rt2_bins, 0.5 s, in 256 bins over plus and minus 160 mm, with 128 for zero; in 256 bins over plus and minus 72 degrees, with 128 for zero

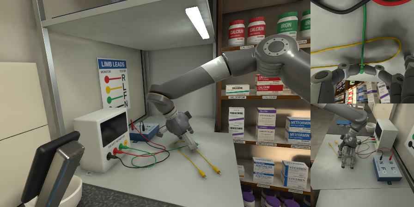R 594 211 17, -1 -52 -85, 97 -20 11, 6, tips 0 -17 157, 30 110 168, 0 13 159, -30 104 173. Base. Camera -29 563 352, 94 -29 -19, -30 -95 -6

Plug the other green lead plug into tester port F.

0 174 146 171 157 112 121 255 128 124 131 128 122 132 128 134 131 128 123 130 128 128 128
